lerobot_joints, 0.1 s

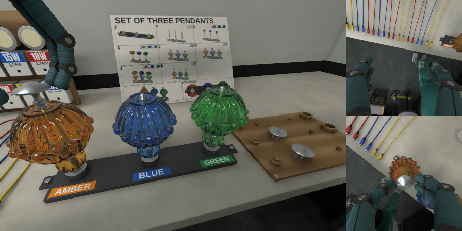R joints 116 24 -87 88 106 -79 134, 406 87 182, 0 0 -100, 66 -75 0, 42, tips 0 -30 146, 12 28 147, -12 29 147. L joints 11 125 10 117 -55 82 -55, 335 372 292, 0 0 -100, 7 -100 0, 126, tips 0 75 145, 12 -74 147, -12 -74 147. Torso joints 470. Base. Head -18 32. Camera 193 -27 242, 80 -26 -53, -31 -95 0
{"right_j1.pos": 115.6, "right_j2.pos": 24.4, "right_j3.pos": -86.8, "right_j4.pos": 88.0, "right_j5.pos": 105.9, "right_j6.pos": -78.7, "right_j7.pos": 133.7, "right_grip.pos": 33, "right_thumb_x.pos": 0.0, "right_thumb_y.pos": -30.0, "right_thumb_z.pos": 145.5, "right_index_x.pos": 11.5, "right_index_y.pos": 28.5, "right_index_z.pos": 146.5, "right_middle_x.pos": -11.5, "right_middle_y.pos": 29.3, "right_middle_z.pos": 146.7, "left_j1.pos": 10.5, "left_j2.pos": 125.0, "left_j3.pos": 10.2, "left_j4.pos": 116.6, "left_j5.pos": -55.2, "left_j6.pos": 81.7, "left_j7.pos": -55.3, "left_grip.pos": 100, "left_thumb_x.pos": 0.0, "left_thumb_y.pos": 75.1, "left_thumb_z.pos": 145.4, "left_index_x.pos": 11.5, "left_index_y.pos": -74.1, "left_index_z.pos": 146.5, "left_middle_x.pos": -11.5, "left_middle_y.pos": -74.1, "left_middle_z.pos": 146.5, "t1.pos": 470.3, "forward.pos": 0.0, "left.pos": 0.0, "turn_left.pos": 0.0, "pan.pos": -17.9, "tilt.pos": 32.3}

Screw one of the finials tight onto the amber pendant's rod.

{"right_j1.pos": 113.6, "right_j2.pos": 24.3, "right_j3.pos": -84.3, "right_j4.pos": 88.3, "right_j5.pos": 103.7, "right_j6.pos": -80.8, "right_j7.pos": 106.5, "right_grip.pos": 34, "right_thumb_x.pos": 0.0, "right_thumb_y.pos": -30.9, "right_thumb_z.pos": 145.5, "right_index_x.pos": 11.5, "right_index_y.pos": 28.8, "right_index_z.pos": 146.5, "right_middle_x.pos": -11.5, "right_middle_y.pos": 29.9, "right_middle_z.pos": 146.6, "left_j1.pos": 10.2, "left_j2.pos": 125.2, "left_j3.pos": 10.3, "left_j4.pos": 116.5, "left_j5.pos": -55.1, "left_j6.pos": 81.5, "left_j7.pos": -55.4, "left_grip.pos": 100, "left_thumb_x.pos": 0.0, "left_thumb_y.pos": 75.1, "left_thumb_z.pos": 145.4, "left_index_x.pos": 11.5, "left_index_y.pos": -74.1, "left_index_z.pos": 146.5, "left_middle_x.pos": -11.5, "left_middle_y.pos": -74.1, "left_middle_z.pos": 146.5, "t1.pos": 470.6, "forward.pos": -0.1, "left.pos": 0.0, "turn_left.pos": 0.0, "pan.pos": -17.8, "tilt.pos": 32.3}
